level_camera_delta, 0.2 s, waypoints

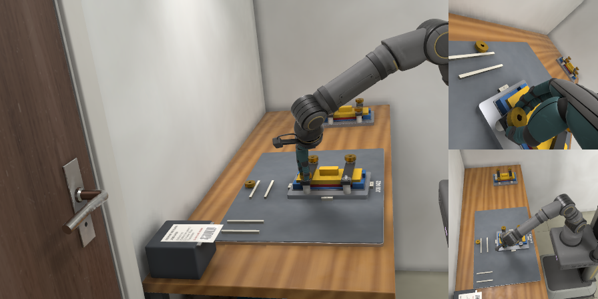R 136 505 1254, 0 100 0, 3 0 100, 27, tips 12 19 104, 20 59 105, 5 57 106. Base. Camera 1338, -4 31 95, 99 14 0

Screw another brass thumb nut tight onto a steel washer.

R500499500500500500497t500498500i500495500m500494500 B500500500
